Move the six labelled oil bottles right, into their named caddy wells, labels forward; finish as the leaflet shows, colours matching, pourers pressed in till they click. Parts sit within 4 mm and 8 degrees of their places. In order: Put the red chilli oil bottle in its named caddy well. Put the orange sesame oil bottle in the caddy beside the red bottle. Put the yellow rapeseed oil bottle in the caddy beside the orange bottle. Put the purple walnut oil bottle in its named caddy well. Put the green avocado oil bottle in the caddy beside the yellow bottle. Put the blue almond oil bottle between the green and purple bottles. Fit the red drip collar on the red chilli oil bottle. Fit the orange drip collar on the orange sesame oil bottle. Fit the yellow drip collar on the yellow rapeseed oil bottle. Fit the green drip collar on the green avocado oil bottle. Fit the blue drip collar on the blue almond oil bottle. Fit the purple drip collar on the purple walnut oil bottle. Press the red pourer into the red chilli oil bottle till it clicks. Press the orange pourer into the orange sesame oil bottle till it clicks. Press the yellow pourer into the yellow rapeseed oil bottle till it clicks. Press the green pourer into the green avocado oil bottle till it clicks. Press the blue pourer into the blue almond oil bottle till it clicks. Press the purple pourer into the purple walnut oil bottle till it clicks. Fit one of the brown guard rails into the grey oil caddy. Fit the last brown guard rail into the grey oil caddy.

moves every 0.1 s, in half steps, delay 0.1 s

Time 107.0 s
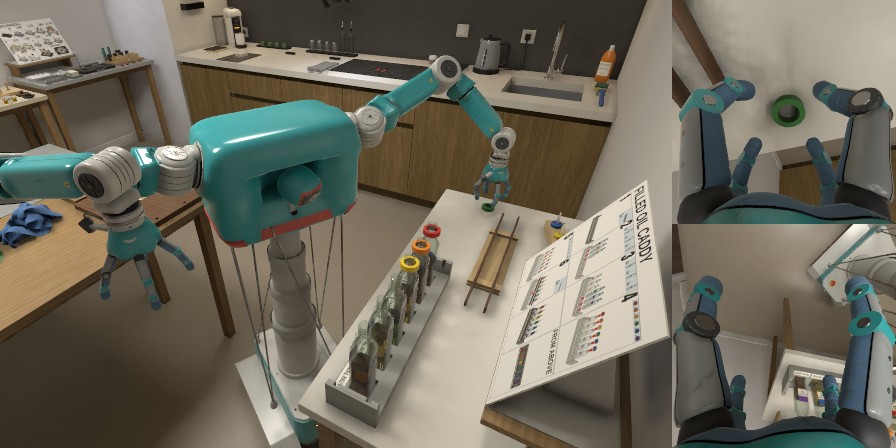C534 R413618385501600500587499550126t500427623i572500623m500572623r428500623e346579412 L637679556500600500400500503072t500542623i542500623m500458623r457500623e584579574

L509506514
hold
L500498500
hold
Lt500496500i496500500m500504500r504500500
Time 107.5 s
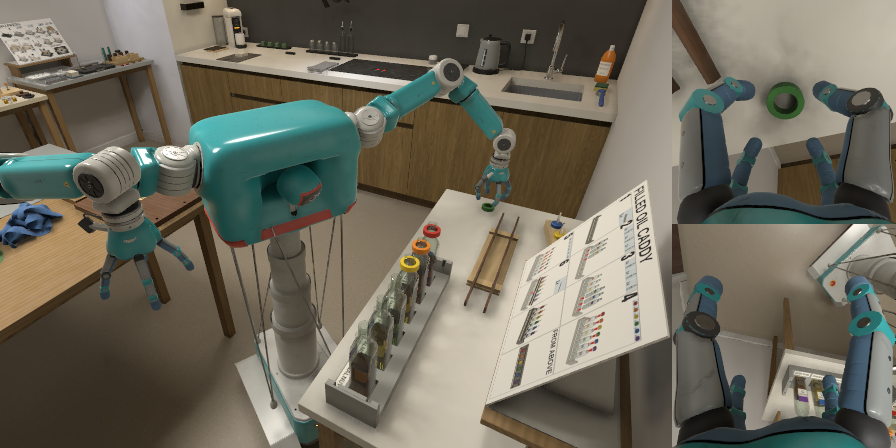C534 R413618385501600500587499550126t500427623i572500623m500572623r428500623e347579412 L638680558500600500400500503072t500542623i542500623m500458623r457500623e585580573

L498506501t500495500i495500500m500505500r505500500
L498516504t500495500m500505500r505500500
L498530504t500495500i495500500m500505500r505500500
L498538501t500495500i495500500m500505500r505500500
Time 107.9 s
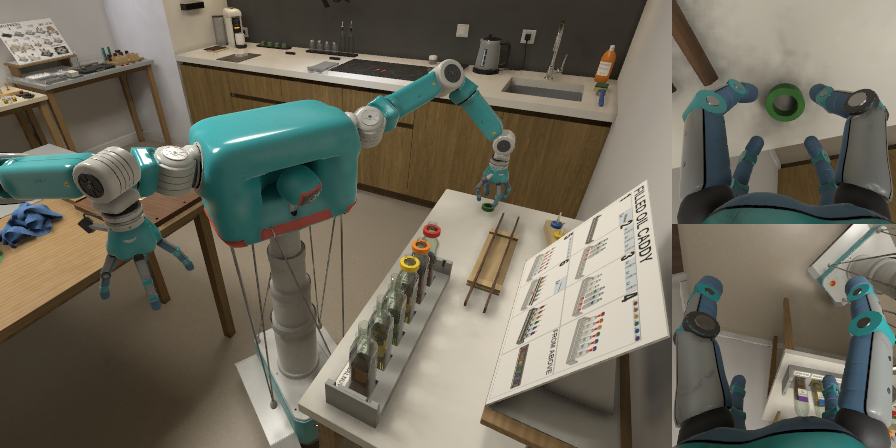C534 R413618385501600500587499550126t500427623i572500623m500572623r428500623e347579412 L638683558500600500400500503063t500538623i538500623m500462623r461500623e586581572

L500534500t500495500i495500500m500505500r505500500
L500522503t500495500i495500500m500505500r505500500
L498508501t500495500i495500500m500505500r505500500
L500500500t500495500i495500500m500505500r505500500
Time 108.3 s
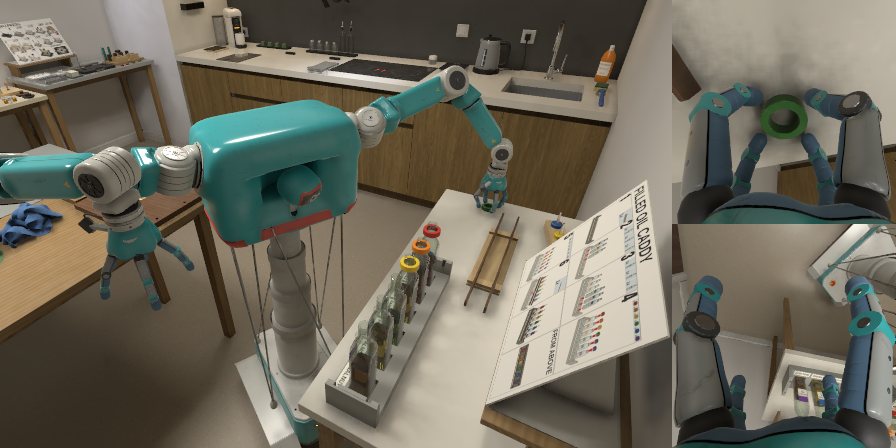C534 R413618385501600500587499550126t500427623i572500623m500572623r428500623e347579412 L638690558500600500400500503052t500532623i533500623m500467623r467500623e589584569

Lt500495500i495500500m500505500r505500500
Lt500495500i495500500m500505500r505500500
Lt500495500i495500500m500505500r505500500
Lt500495500i495500500m500505500r505500500
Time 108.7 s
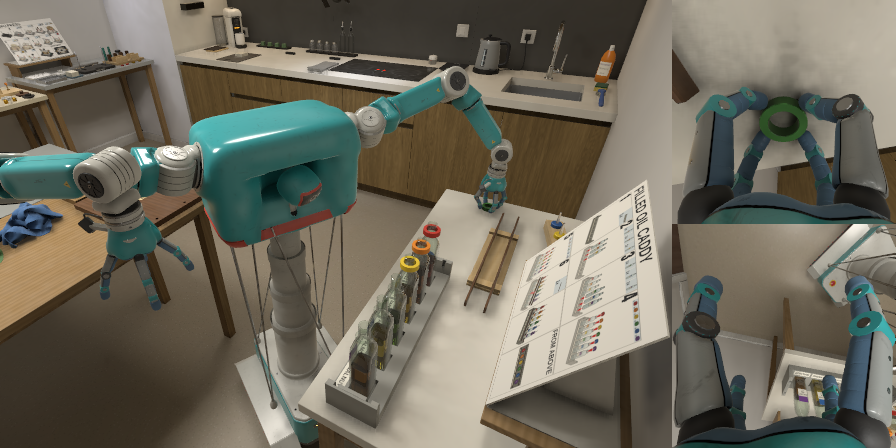C534 R413618385501600500587499550126t500427623i572500623m500572623r428500623e347579412 L638690558500600500400500503041t500526623i528500623m500472623r472500623e589584569

Lt500500499i499500500m500500499r505500500
Lt500496498i495500498m500506498r505500498
Lt500492497i489500496m500512496r510500496
Lt500489496i486500494m500515494r513500494
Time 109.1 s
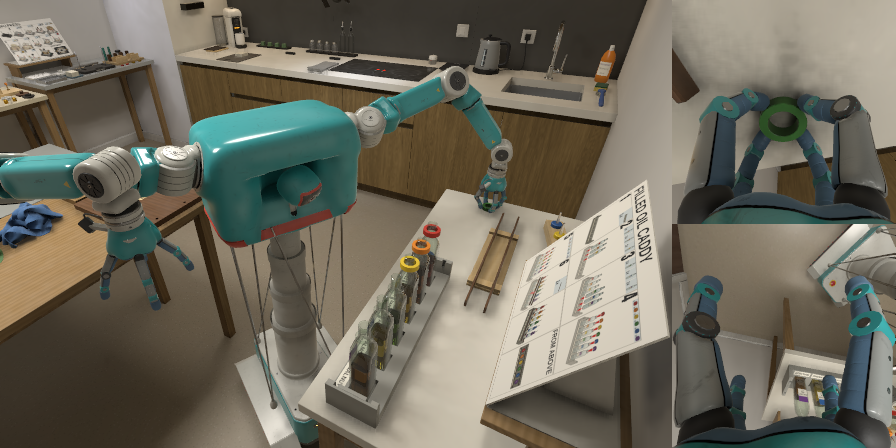C534 R413618385501600500587499550126t500427623i572500623m500572623r428500623e347579412 L638690558500600500400500503039t500525623i527500623m500473623r474500624e589584569

Lt500492497i489500496m500512496r510500496
L499498498m500511496
hold
hold
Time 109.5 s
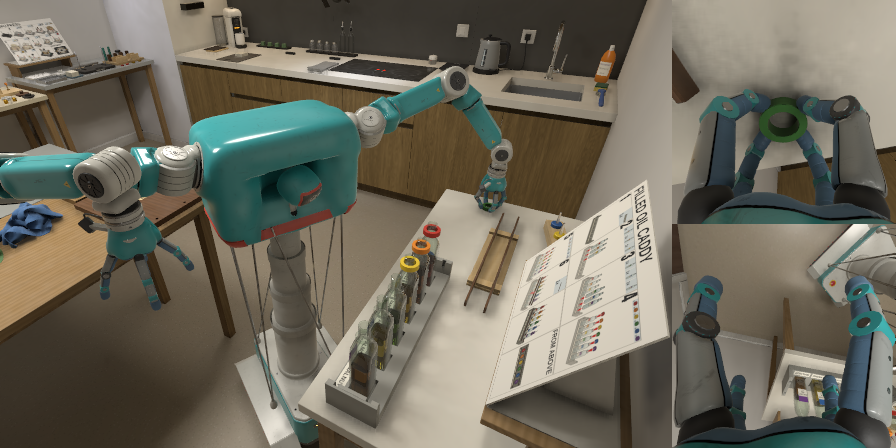C534 R413618385501600500587499550126t500427623i572500623m500572623r428500623e347579412 L638690558500600500400500503037t500524623i526500623m500474623r475500623e589584569

hold
L500486500
L499470498
L490446490
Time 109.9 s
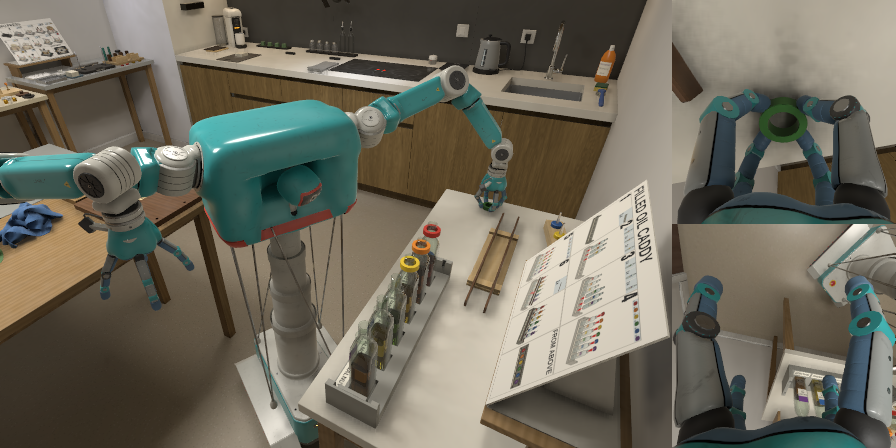C534 R413618385501600500587499550126t500427623i572500623m500572623r428500623e347579412 L638687558500600500400500503037t500524623i526500623m500474623r475500623e587582571

L479426478500502500500
L463414455500506500500
L448412434500510500500e458470537
L438420421500516500500e464480532
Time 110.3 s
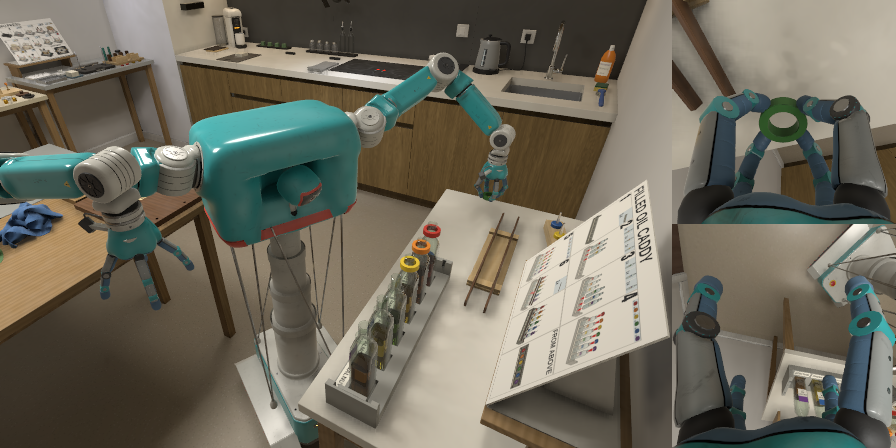C534 R413618385501600500587499550126t500427623i572500623m500572623r428500623e347579412 L630670548500600500400500507037t500524623i526500623m500474623r475500623e579575578

L435430414500520500500t500491497i487500496m500513496r512500496e475486520
L431438412501522502500t500490497i486500495m500515495r514500495e486490509
L430444410500526503500t500489496i485500494r514500494e497498500
L431448409498530501500m501515494
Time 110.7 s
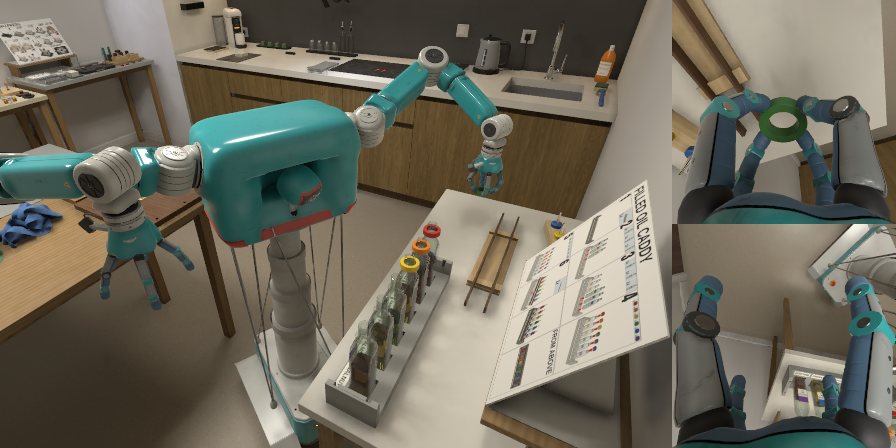C534 R413618385501600500587499550126t500427623i572500623m500572623r428500623e347579412 L616656529500600500403500523037t500524623i525500623m500474623r475500623e575573581

L431450409500530500500
L431452409500530500500
L431454406500530500500
L431456406500530503500
